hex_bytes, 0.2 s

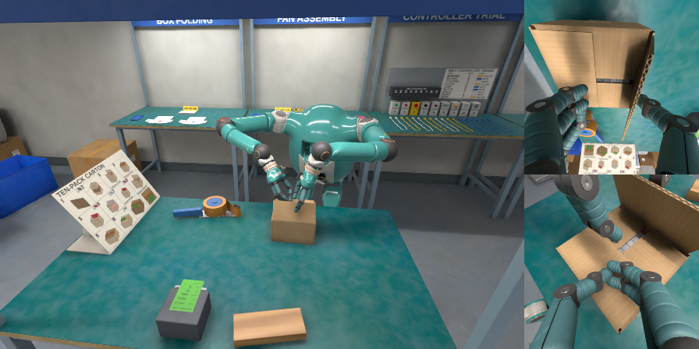R 105 638 983, 46 73 -50, -74 0 -67, 0, tips 0 -8 143, 12 2 146, -12 0 142. L 133 600 906, -31 95 5, -15 0 -99, 67, tips 0 43 145, 12 -41 147, -12 -41 146. Base. Camera 765, -1 46 89, 100 1 0

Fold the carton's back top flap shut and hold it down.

800800800800800800FFE8008008008008008008008008008B87198617F56B18027C5800800800800800800800800800800800800
